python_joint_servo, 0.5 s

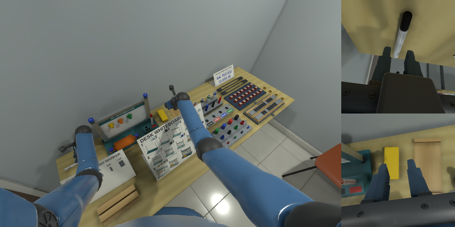R joints -15 40 49 13 -53 155, 757 11 172, 53 33 -78, 57 -82 4, 33. L joints 30 24 57 -34 -85 -81, 435 558 52, -31 46 -83, -83 -57 0, 26. Torso joints 727. Base. Head 0 52. Camera 106 0 897, 62 0 -78, 0 -100 0
right.servo_j([-0.267, 0.702, 0.857, 0.224, -0.922, 2.712])
right.gripper.move(0.033)
left.servo_j([0.516, 0.413, 1.002, -0.586, -1.487, -1.414])
left.gripper.move(0.026)
torso.move(0.727)
base.move(0.000, 0.000, 0.000)
head.move(-0.002, 0.900)

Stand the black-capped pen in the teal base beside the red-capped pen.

right.servo_j([-0.267, 0.701, 0.858, 0.224, -0.923, 2.712])
left.servo_j([0.514, 0.457, 0.819, -0.612, -1.372, -1.328])
head.move(0.000, 0.902)
